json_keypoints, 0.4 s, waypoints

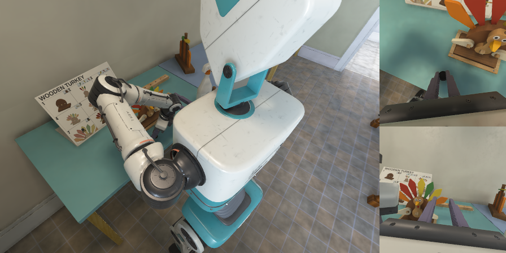R 504 -151 159, 99 15 1, 15 -99 0, 40. L 439 23 45, 29 23 -93, 63 -78 0, 20. Base. Camera -101 334 820, 45 -48 -75, -66 -74 7
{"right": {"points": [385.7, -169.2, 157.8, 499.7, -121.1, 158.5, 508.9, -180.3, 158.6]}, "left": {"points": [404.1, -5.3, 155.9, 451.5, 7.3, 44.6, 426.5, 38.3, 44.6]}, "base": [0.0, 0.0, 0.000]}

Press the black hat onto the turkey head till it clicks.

{"right": {"points": [385.7, -169.1, 157.8, 499.7, -121.0, 158.5, 508.9, -180.3, 158.6]}, "left": {"points": [410.5, -6.6, 164.7, 451.5, 12.3, 53.1, 439.4, 28.3, 53.1]}, "base": [0.1, 0.0, 0.000]}
